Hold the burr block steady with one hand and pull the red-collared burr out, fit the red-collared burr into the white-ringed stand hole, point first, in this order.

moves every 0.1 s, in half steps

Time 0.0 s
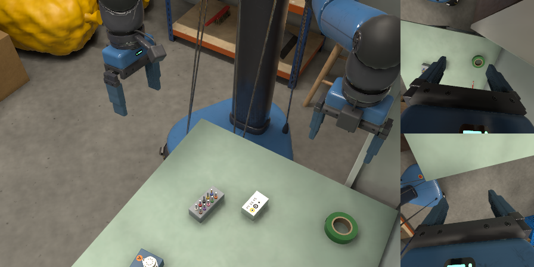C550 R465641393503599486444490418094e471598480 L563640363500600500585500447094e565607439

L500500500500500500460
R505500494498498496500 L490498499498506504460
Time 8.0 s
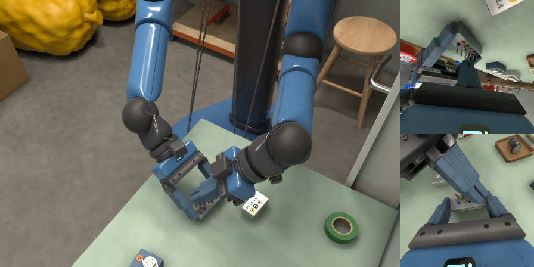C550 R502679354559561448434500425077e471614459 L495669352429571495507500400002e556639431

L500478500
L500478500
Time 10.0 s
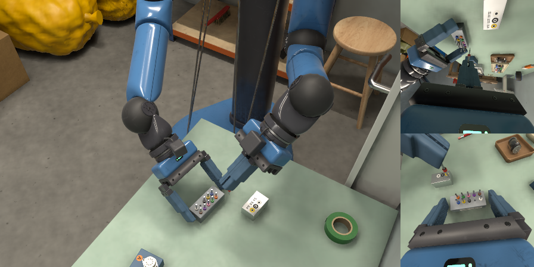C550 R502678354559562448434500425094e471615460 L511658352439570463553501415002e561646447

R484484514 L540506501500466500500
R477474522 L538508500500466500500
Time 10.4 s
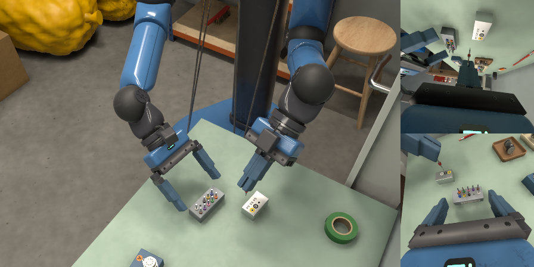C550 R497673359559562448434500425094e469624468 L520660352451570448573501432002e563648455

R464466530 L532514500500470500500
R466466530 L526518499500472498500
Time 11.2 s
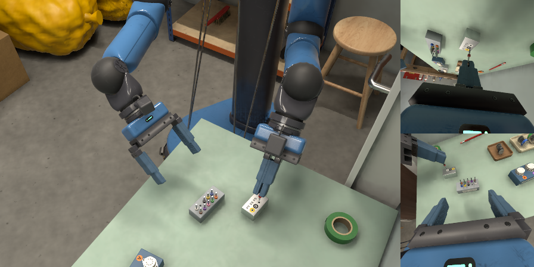C550 R487664367559562448434500425094e466631476 L527665352467570437589501455002e564649463

hold
hold
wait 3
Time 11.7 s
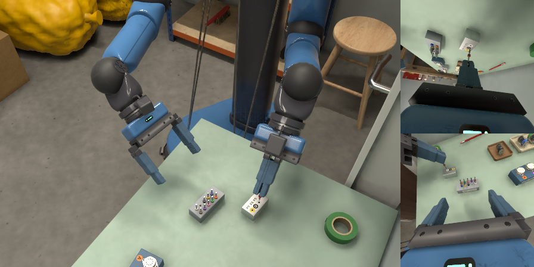C550 R487664367559562448434500425094e466631476 L527665352467570437589501455002e564649463

L500502500
L500504498
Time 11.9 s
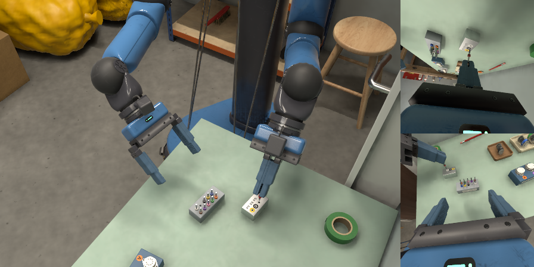C550 R487664367559562448434500425094e466631476 L527666352467570437589501455002e564649463

L500506500
L500508500
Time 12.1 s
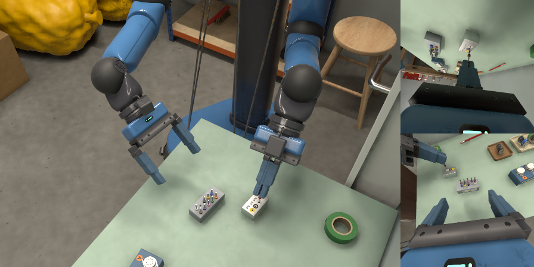C550 R487664367559562448434500425094e466631476 L527667352467570437589501455002e564649463

L500510500
L500510500
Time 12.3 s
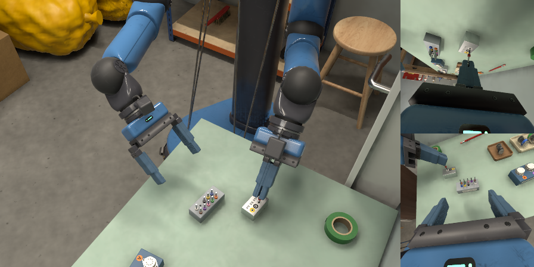C550 R487664367559562448434500425094e466631476 L527668351467570437589501455002e564649463

L500512502
L500512502
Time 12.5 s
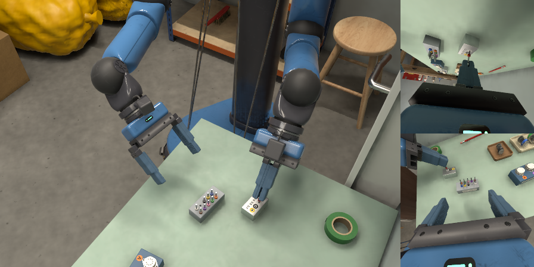C550 R487664367559562448434500425094e466631476 L527669352467570437589501455002e564649464

L500512500
L500510500
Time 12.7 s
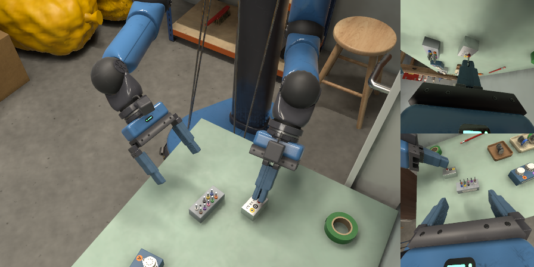C550 R487664367559562448434500425094e466631476 L527671351467570437589501455002e564649464

L500508500
L500504500
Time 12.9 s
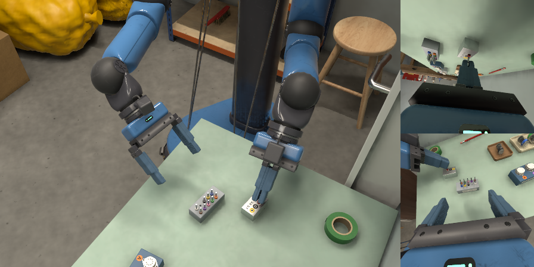C550 R487664367559562448434500425094e466631476 L527671351467570437589501455002e564649464

L500502502
hold
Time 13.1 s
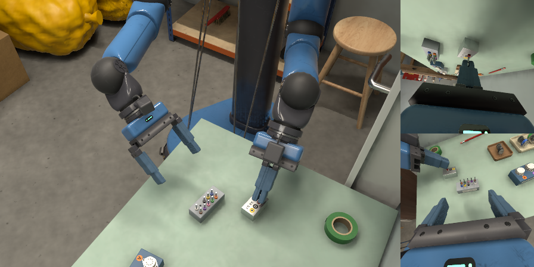C550 R487664367559561448434500425094e466631476 L527671351467570437589501455002e564649464

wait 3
L500502500500500500510
L500500500500500500540
L500490500502500500540
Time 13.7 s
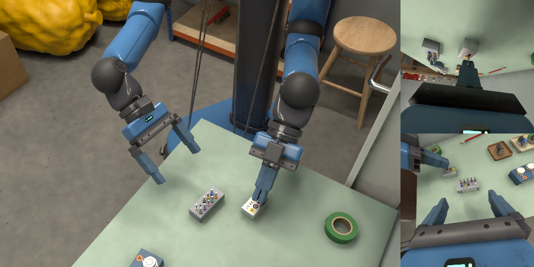C550 R487664367559561448434500425094e466631476 L527671352467570436589501455002e564649464

L500478502502500500540
L504458504500500500540
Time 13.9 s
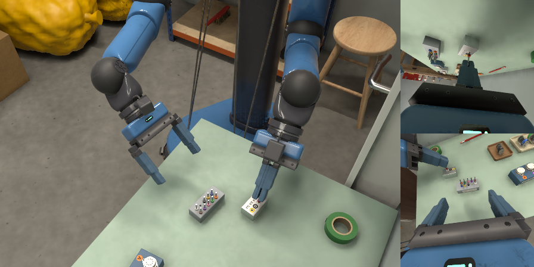C550 R487664367559562448434500425094e466631476 L527669352467570437589501455002e564649464

L505442511500500500540
L508436517500500500540
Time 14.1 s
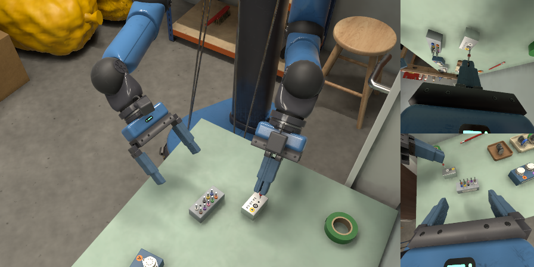C550 R487664367559562448434500425094e466631476 L528663353467570437589501455002e564649463

L510438519500500500540
L508456515500500500536
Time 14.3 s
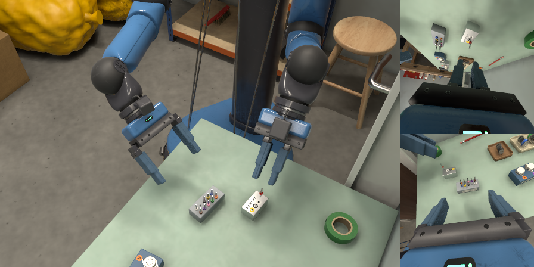C550 R487664367559561448434500425094e466631476 L529656355467570437589501455029e564649462

L505474509
L502488504
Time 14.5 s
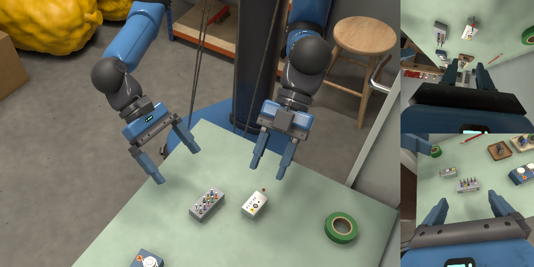C550 R487664367559561448434500425094e466631476 L530653356467570437589501455042e564649462

hold
L500500500
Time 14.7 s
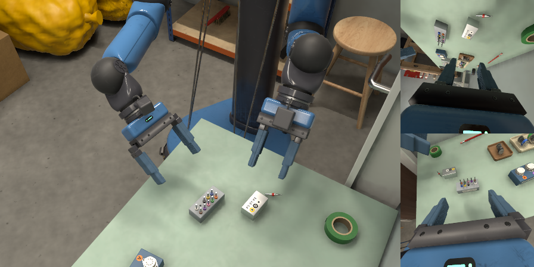C550 R487664367559562448434500425094e466631476 L530652356467570437589501455050e564649462

hold
hold
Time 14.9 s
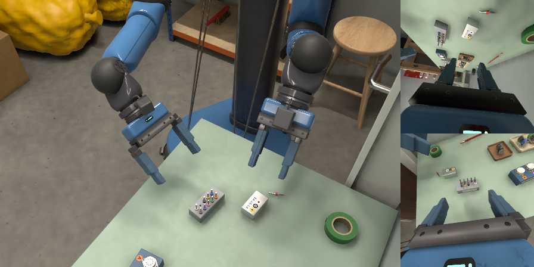C550 R487664367559562448434500425094e466631476 L530652356467570437589501455050e564649462

hold
hold
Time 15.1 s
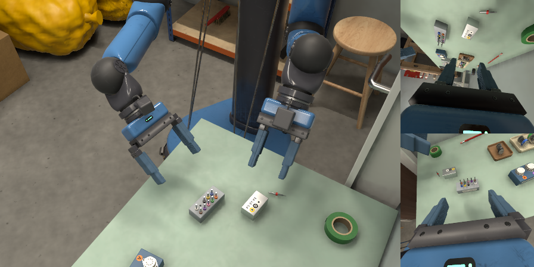C550 R487664367559562448434500425094e466631476 L530652356467570437589501455050e564649462

L504506502501508490465
L507514505504520478500
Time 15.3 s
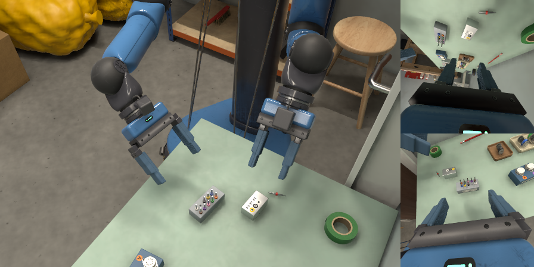C550 R487664367559562448434500425094e466631476 L530653356468571438588499453050e564649461

L513526506508530467500
L517536508509538459500
